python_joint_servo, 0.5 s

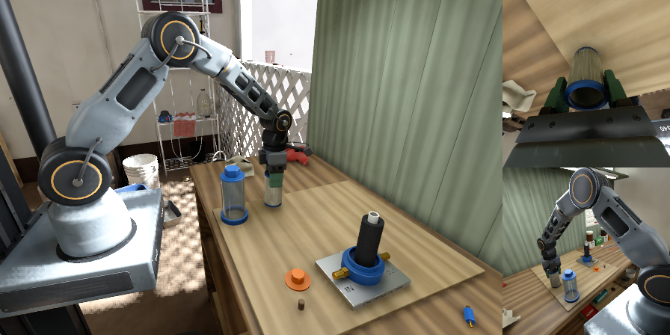R joints -20 38 95 1 47 26, 522 170 111, 0 1 -100, -11 -99 -1, 56. Torso joints 573. Base. Camera 293 -525 497, 20 88 -43, 97 -22 -1
arm.servo_j([-0.349, 0.659, 1.663, 0.011, 0.815, 0.454])
arm.gripper.move(0.056)
torso.move(0.573)
base.move(0.000, 0.000, 0.000)

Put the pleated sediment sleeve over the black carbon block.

arm.servo_j([-0.194, 0.559, 1.624, 0.009, 0.952, 0.301])
arm.gripper.move(0.047)
